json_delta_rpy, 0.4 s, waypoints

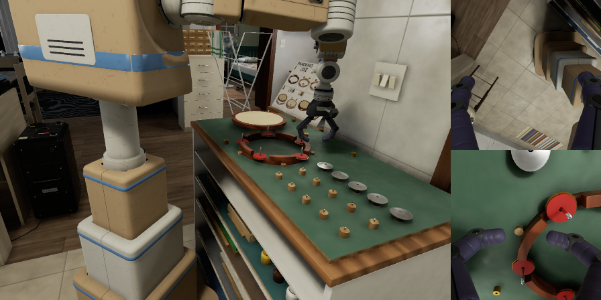R 381 -501 953, 1 0 -100, -60 80 -1, 46, tips 0 -31 130, 0 31 130. L 293 340 1244, 0 0 -100, 0 -100 0, 126, tips 0 75 146, 0 -74 147. Base. Camera -533 -633 1290, 81 43 -40, 47 -88 3

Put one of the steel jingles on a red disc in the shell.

{"right": {"position": {"x": -72.7, "y": -50.5, "z": -16.0}, "rotation": {"roll": 0.1, "pitch": 0.6, "yaw": -8.9}, "thumb": {"thumb_x": 0.0, "thumb_y": 0.8, "thumb_z": 0.0}, "index": {"index_x": 0.0, "index_y": 0.8, "index_z": 0.1}}, "left": {"position": {"x": 0.3, "y": 0.5, "z": -0.2}, "rotation": {"roll": -0.1, "pitch": 0.0, "yaw": 0.0}}, "base": {"forward": 0.0, "left": 0.4, "turn_left": 0.0}}
